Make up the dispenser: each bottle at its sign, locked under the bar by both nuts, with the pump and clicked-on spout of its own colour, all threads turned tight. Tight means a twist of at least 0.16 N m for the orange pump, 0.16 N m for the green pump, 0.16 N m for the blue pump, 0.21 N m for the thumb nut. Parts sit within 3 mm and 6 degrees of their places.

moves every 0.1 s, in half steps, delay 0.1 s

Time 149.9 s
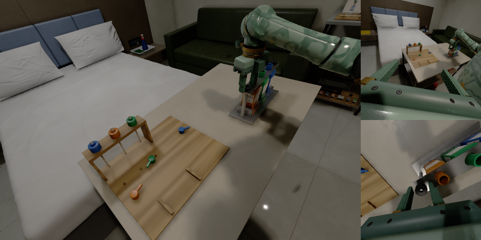C542 R554591387501600500577500564039e607553341 L497522199475535590597506525110e561538111

R500498500500388500500
R501498501500396500500
R500500500500434500500e490510493
R500500500500474500500
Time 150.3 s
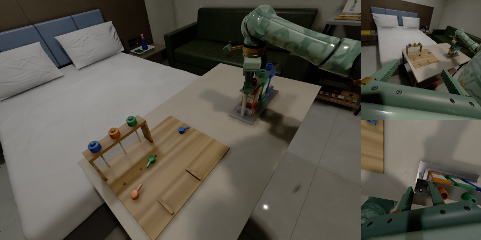C542 R554591387500600500519500598039e606554341 L497522199475535590597506525110e561538111

hold
hold
R500500500500502500461
hold
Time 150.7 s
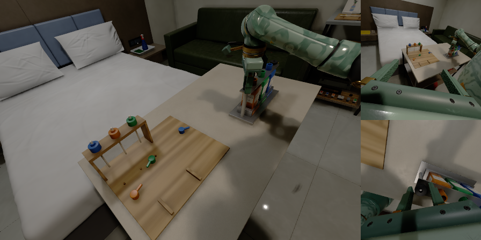C542 R554591387500600500517500598039e606554341 L497522199475535590597506525110e561538111

hold
hold
R500498500501508499500
R500500500500546500500
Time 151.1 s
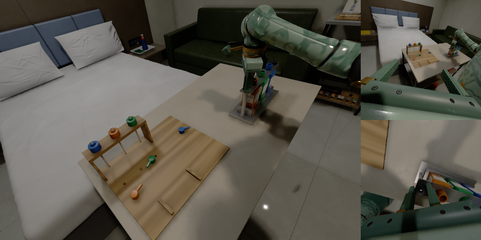C542 R553591387500600500518500598029e606554341 L497522199475535590597506525110e561538111

R500500500500588500500e512488508
R501500499500610500500
R501500499500616500500e513484509
R501500499500616500500
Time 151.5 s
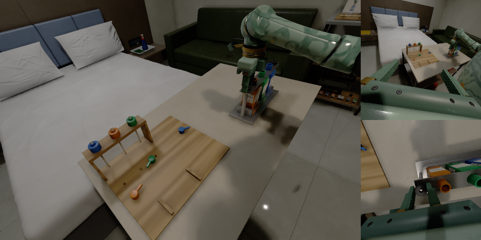C542 R554591387501600500572500569029e608551342 L497522199475535590597506525110e561538111

R500500497500616500500e510484507
R500500497500616500500
R500500497500616500500e510486507
R497500497501616501500
